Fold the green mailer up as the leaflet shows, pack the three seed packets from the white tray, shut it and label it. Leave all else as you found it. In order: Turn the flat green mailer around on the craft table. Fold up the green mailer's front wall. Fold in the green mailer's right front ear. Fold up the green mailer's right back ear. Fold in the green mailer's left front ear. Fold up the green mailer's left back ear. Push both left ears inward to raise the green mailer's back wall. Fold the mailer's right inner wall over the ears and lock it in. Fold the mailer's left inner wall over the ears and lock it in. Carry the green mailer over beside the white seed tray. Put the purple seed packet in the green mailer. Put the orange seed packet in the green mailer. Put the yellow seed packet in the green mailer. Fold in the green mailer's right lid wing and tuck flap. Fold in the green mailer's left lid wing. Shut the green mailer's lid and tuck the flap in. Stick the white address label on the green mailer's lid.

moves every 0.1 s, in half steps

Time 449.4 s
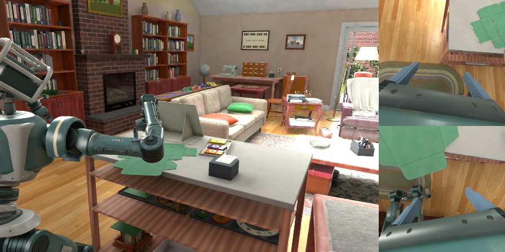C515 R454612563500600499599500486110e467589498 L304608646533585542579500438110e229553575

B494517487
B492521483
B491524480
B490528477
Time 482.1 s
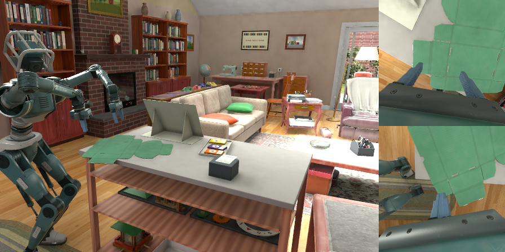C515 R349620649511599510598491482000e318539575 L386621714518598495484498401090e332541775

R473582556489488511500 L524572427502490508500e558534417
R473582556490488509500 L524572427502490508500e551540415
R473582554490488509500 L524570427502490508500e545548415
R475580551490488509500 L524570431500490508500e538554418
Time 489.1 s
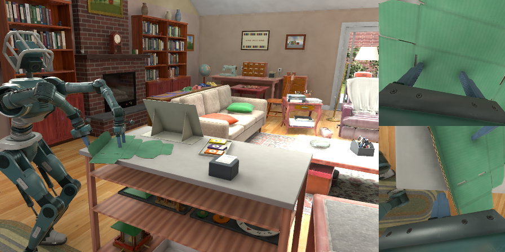C515 R351645651529596505595472486000e331553584 L394652690509600499496499400089e348564743

R488526461496512538500
R494522462496516534500
R500520460498520530500
R510514461499528520500
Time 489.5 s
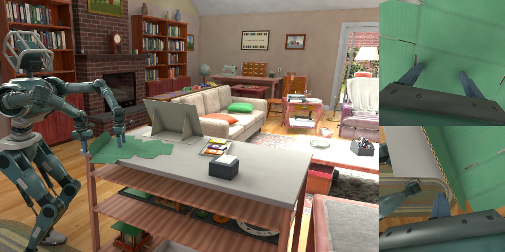C515 R349649643505600500597496475000e329556580 L394652690509600499496499400089e348564744

R520508463501534510500
R528504470500536504500
R535504476502538504500e493500490
R539504482502538504500
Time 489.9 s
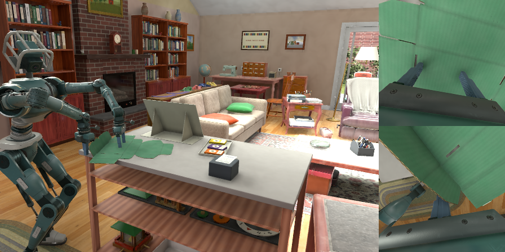C515 R353649636499600501587501450000e327558576 L394652690509600499496499400089e348564744

R541502488502538504500
R544504498504536504500
R546504503504536506500
R544504508506536506500
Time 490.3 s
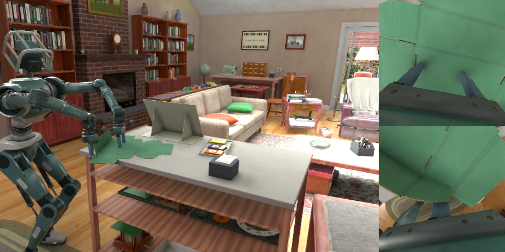C515 R362649635497600504570505429000e328559577 L394652690509600499496499400089e348564743

R543504512506536506500
R537504518508536506500e513508517
R533504524510536507500e511506515
R530504530510536507500
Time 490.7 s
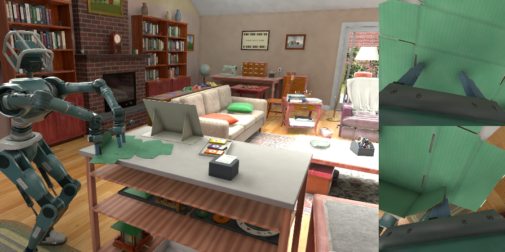C515 R368649638495599509551511415000e330561581 L394652690509600499496499400089e348564743

R526502537510536505500
R518504541508536506500
R512504543508536508500
R506504544508536508500
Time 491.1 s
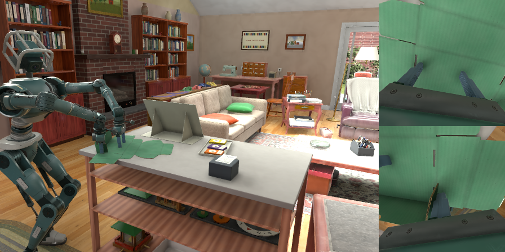C515 R372649647494598518522519404000e333564584 L394652690509600499496499400089e348564743

R500504542506536508500e511496521
R488504541505534510500
R480504543505530510500
R474504537504520508500
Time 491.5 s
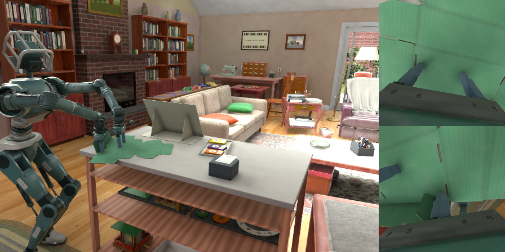C515 R369649656493597523497523403000e335563588 L394652690509600499496499400089e348564744

R477504527502508506500
R498504502500502502500
R525504477500500496500
R537506444499500490500
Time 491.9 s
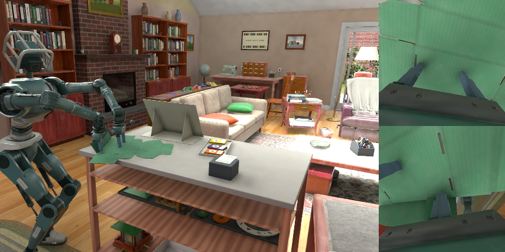C515 R368649657494597524493524403000e335563588 L394652690509600499496499400089e348564743

R536504422497500488500
R533496412487498491500e480482469
R537490416476498495500
R554486427470500500500
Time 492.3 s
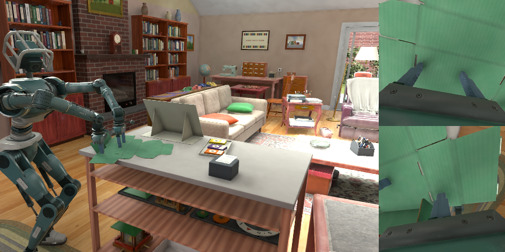C515 R374648642500598518495518402000e331560581 L394652690509600499496499400089e348564744

R571488436470500502500
R587494447478500501500
R596506455e526524545
R596514459496500500500
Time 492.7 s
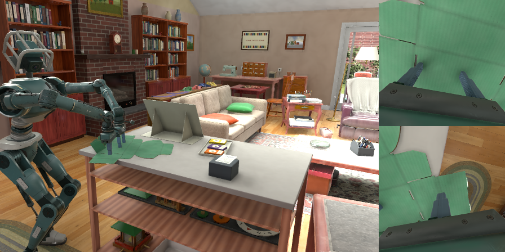C515 R392646628500600501495501400000e335561589 L394652690509600499496499400089e348564743

R588518463
R561528477
R533534488
R516534495
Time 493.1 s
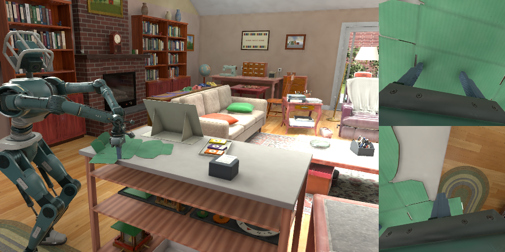C515 R404650623500600500495500400000e339570597 L394652690509600499496499400089e348564744

R510528499
R506518500
R504510500
hold
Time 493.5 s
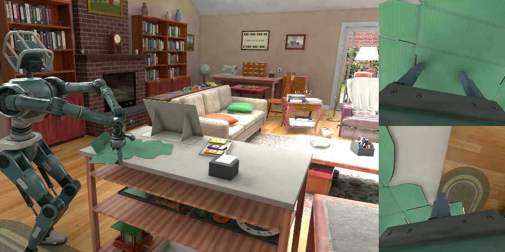C515 R405653623501600500495500400000e339572598 L394652690509600499496499400089e348564743

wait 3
R506508500
R508510500
hold
hold
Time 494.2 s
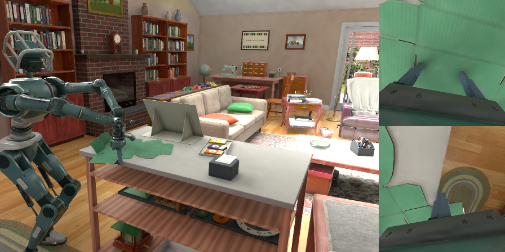C515 R405654623501600500495500400000e339573599 L394652690510600499496499400089e348564743

R508500500
R508494502
R513492511500498498500
R517496519500496496500
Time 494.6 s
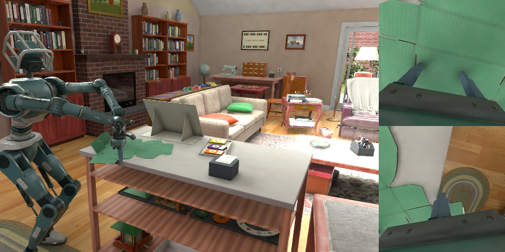C515 R406652623501600500495500400000e340572599 L394652690509600499496499400089e348564744

R517504519
R513512515500498498500
R508518508
R506520504
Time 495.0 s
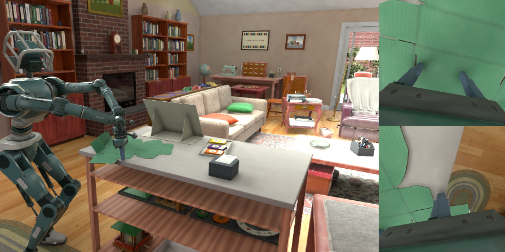C515 R408653627504600500497500400000e340573602 L394652690509600499496499400089e348564743

hold
R506510500
hold
hold
R504508508
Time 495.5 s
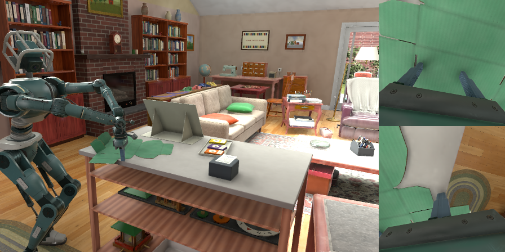C515 R408654627503600500497500400000e340574603 L394652690510600499496499400089e348564743

R503508516500498500500e502492508
R503508522
R503508522
R503508518
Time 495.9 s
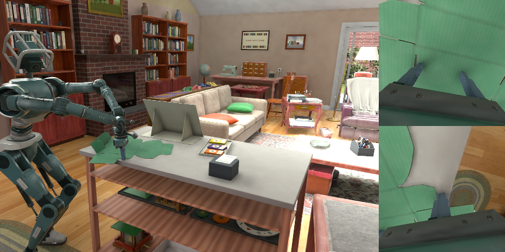C515 R408654630504600500498500400000e341573604 L394652690509600499496499400089e348564744

R503508512
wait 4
R502506508
R503502510
R503494510
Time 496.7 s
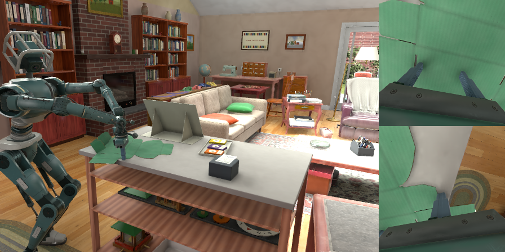C515 R408653630504600499498499400000e341573605 L394652690509600499496499400089e348564744

R503488512
R503484514506500502500
R503484516510500501500
R505484514514498501500
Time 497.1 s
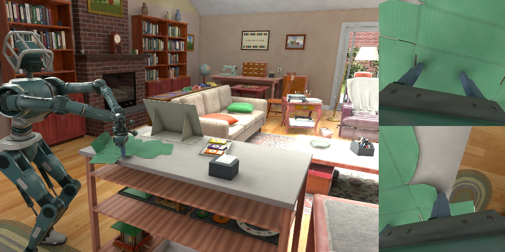C515 R408649631504600502497502400000e341571603 L394652690509600499496499400089e348564744

R505484516516498501500
R503484518520500501500
R503484522524500501500
R503488526530498500500
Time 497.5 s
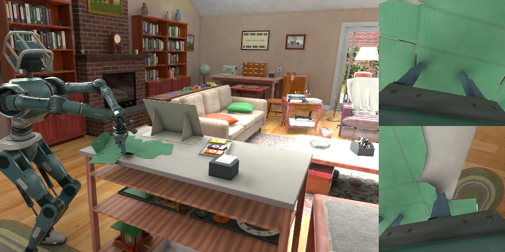C515 R408644633504599517497517401000e340570599 L394652690509600499496499400089e348564744

R504492530534498500500
R504498536536498500500
R504502540532500500500
R504500538522500501500e500508500
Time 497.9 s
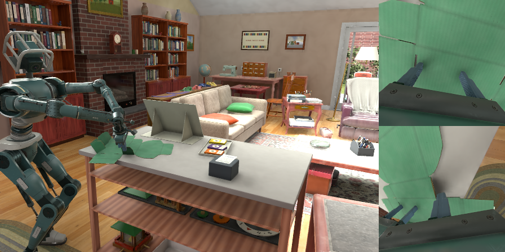C515 R408642640505593537498537407000e338574594 L394652690509600499496499400089e348564744

R504498542
R506496542498500500500
R506498540490500501500
R506502540488500501500
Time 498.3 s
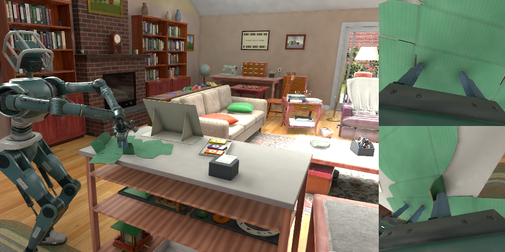C515 R409641649505593537498537407000e339573599 L394652690509600499496499400089e348564743

R506506542488500501500
R506512540488500501500
R506518538486500501500
R504526534484500501500
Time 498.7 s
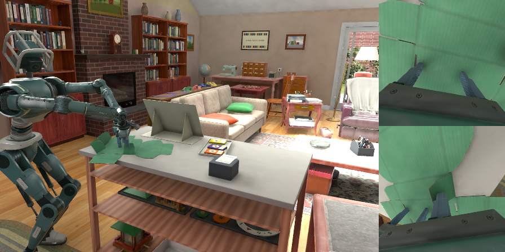C515 R409643657505596527498527404000e342572608 L394652690509600499496499400089e348564743

R504530530484500501500
R505532524482500501500
R505532520482502501500
R505532514484500501500
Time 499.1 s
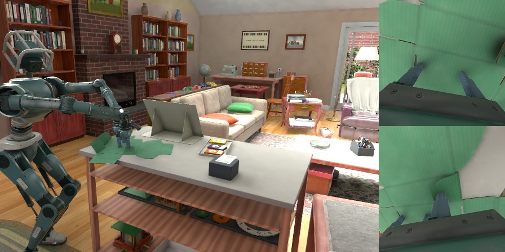C515 R409648662505599516498516401000e343574619 L394652690509600499496499400089e348564743

R504532508486500503500
hold
R504510500496500500500
hold
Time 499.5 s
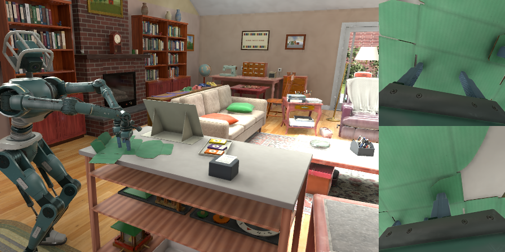C515 R409651663504599509498509400000e343577625 L394652690510600499496499400089e348564743

hold
R504494496510500501500
R503478488518500501500e501474450 L496542504
R505464474526500501500 L498530504502500502500
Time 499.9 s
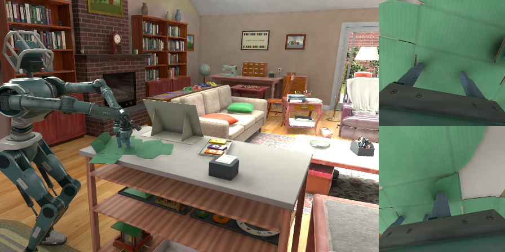C515 R409647661504598518498518402000e343574620 L394652690509600499496499400089e348564744

R504462462528500500500 L500516504502500502460
R502472456524500501500 L502498504502498500460
R500480456516500501500 L500478504502498500460
R496470456498500502500 L492450506502498500460
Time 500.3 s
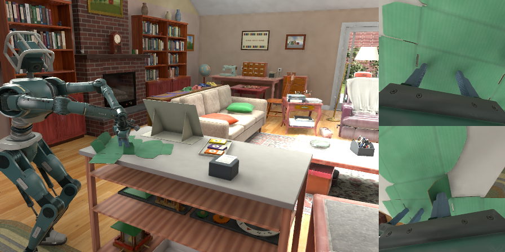C515 R409641652504595532498532405000e341571604 L394649691508600499497500400067e348563744

R490456456480500503540 L482428507502498498460e491448521
R482452469470500504540 L469420514500500500460e486438531
R473458489468500504540 L457422522500500502460e478436543
R459468524472500500540 L442440537500500504460e475448555
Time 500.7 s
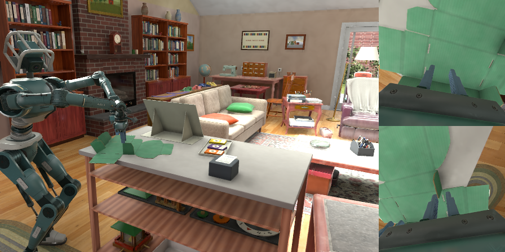C515 R405631647502599512498512401025e340562603 L386632694508600500498500400031e345551751

R447478555480500495540 L429460550500500508464e472460566
R438488573488500493540 L421478558501500510500e468470570
R436496578492500492540 L419488558500500508500
R444518569494500494533e500476532 L417502557500500508500
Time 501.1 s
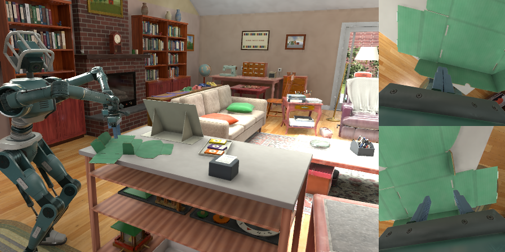C515 R391629662507600502498502400061e339552607 L369627706503600500498500400000e338544766

R455540555496500496500 L417514555500500508500
R476552531498500498500 L422530546e473516558
R491550511 L430540536e481530551
R500530500 L445538527
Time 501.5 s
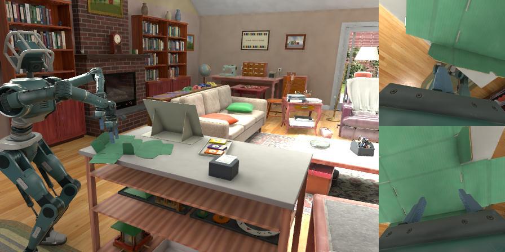C515 R387639668509600500498500400080e341553612 L353634715500600500498500400000e332546779

L463528518
L480514509
hold
hold
hold
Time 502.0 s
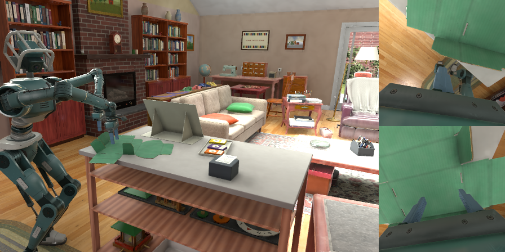C515 R387639667509600500498500400080e341554612 L350636717500600500498500400000e331548781

hold
L500502500
R498498500
R496496500
L500500500
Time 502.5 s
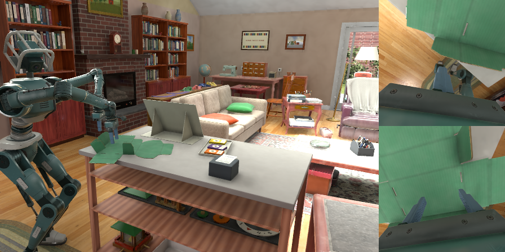C515 R386639667509600500498500400080e341553612 L350636717500600500498500400000e331548781

hold
hold
R500518500 L504516500e506522500
R498538498 L508532500e510538501
R498554496 L512542499e514540495
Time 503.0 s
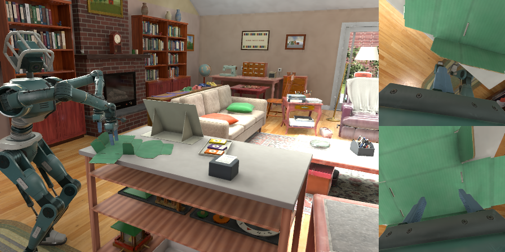C515 R386643667509600500498500400080e341556612 L351640717500600500498500400000e332552782

R498556496 L514542497e514526491
R496546496 L512542497
R498532498 L510536499
R500524500 L506522500
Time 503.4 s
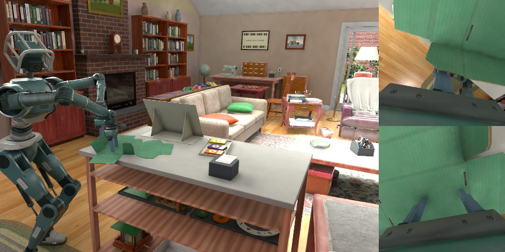C515 R386652667509600500498500400080e342561613 L353648717500600500498500400000e334557779

R500522500
R500528500
R500534500 L506502500
R500536500 L522502503
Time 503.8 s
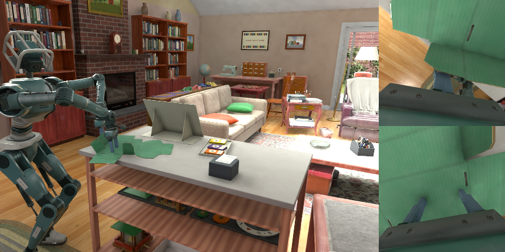C515 R386653667509600500498500400080e342562613 L353649717500600500498500400000e335558779

L542502508
L563502511496500502500
L577502512492500500500
L580502506484500501500
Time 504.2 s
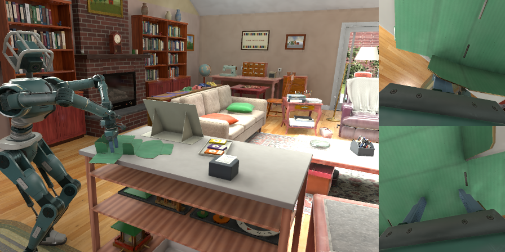C515 R386653667509600500498500400080e342562614 L365649719500600497498497400000e335560779

L580502492478500501500e502522502
L572502468474500501500e511524487
L561502445476500503500e520524471
L538504430484498505500e526520459
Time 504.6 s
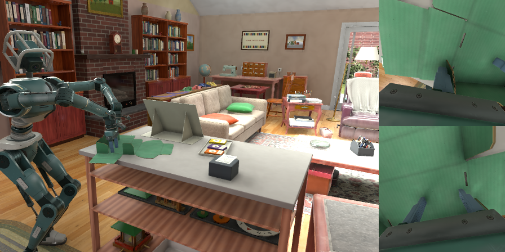C515 R386653667509600500498500400080e342562614 L379649713499598480498480402000e337565777

L516504423490498509500e527514450
L492502428495500510500
L475502439499500510500
L468504458500500508500
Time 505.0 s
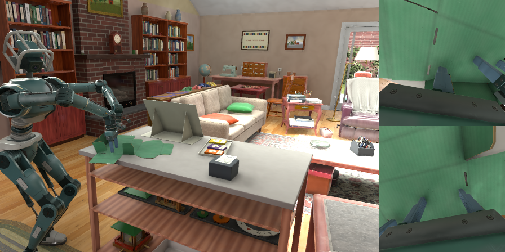C515 R386653667509600500498500400080e342562614 L378649698493597476500476403000e342567767

L473504473500500506500
L498502498498500502500
L525502521498500496500
L539504550500500492500
